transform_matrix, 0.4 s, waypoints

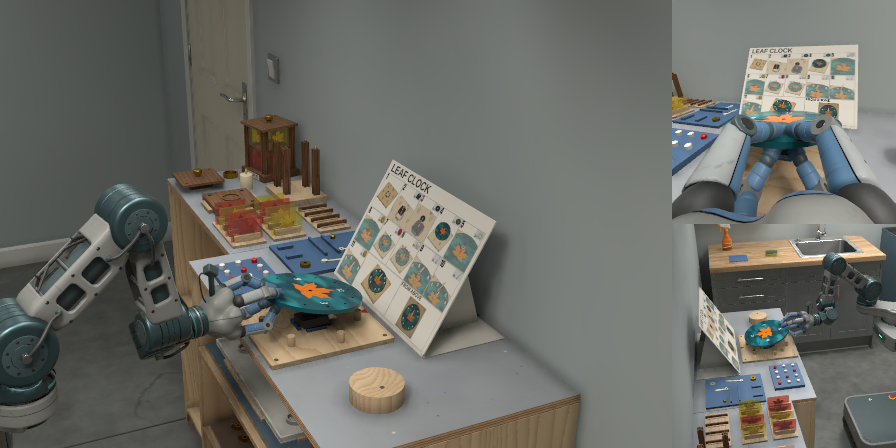R 689 92 87, 97 24 0, 17 -69 -70, 9, tips 0 -15 156, 15 0 156, 0 14 155, -14 0 154. Base. Camera 214 -1386 871, 35 86 -38, 92 -38 0
matrix: 0.169 0.170 0.971 0.689 -0.683 -0.690 0.240 0.092 0.711 -0.704 -0.001 0.087; gripper: 0.009; thumb: 0.000 -0.015 0.156; index: 0.015 0.000 0.156; middle: 0.000 0.014 0.155; ring: -0.014 0.000 0.154
base: 0.000 0.000 0.000

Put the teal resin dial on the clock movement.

matrix: 0.170 0.171 0.971 0.691 -0.688 -0.685 0.241 0.092 0.706 -0.709 0.001 0.071; gripper: 0.000; thumb: 0.001 0.004 0.145; index: -0.016 -0.002 0.133; middle: 0.003 -0.011 0.139; ring: 0.006 -0.002 0.142
